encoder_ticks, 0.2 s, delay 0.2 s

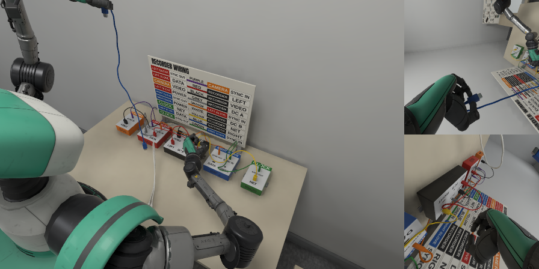R joints 54 39 -84 96 -43 -30 23, 597 -48 156, 97 -13 -18, 13 99 0, 0, tips 18 36 106, 19 58 107, 6 44 74, -10 40 66, -21 39 60. L joints 105 32 -25 94 82 -101 -50, 439 146 724, 82 0 -57, 0 100 1, 5, tips 19 -32 107, 18 -60 108, 7 -45 63, -10 -44 56, -22 -42 51. Torso joints 320. Base. Camera -26 -421 917, 61 36 -70, 50 -87 -1
2660,2495,1093,3141,1560,1709,2308,0,18,36,106,19,58,107,6,44,74,-10,40,66,-21,39,60,3242,2409,1762,3113,2978,894,1483,5,19,-32,107,18,-60,108,7,-45,63,-10,-44,56,-22,-42,51,320,0,0,2048

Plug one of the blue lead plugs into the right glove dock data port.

2663,2497,1092,3143,1564,1708,2305,0,18,36,106,19,58,108,6,44,74,-10,40,65,-21,39,60,3345,2431,1727,2983,3022,877,1416,0,19,-40,103,20,-51,103,7,-45,63,-11,-44,55,-22,-42,51,319,0,0,2048
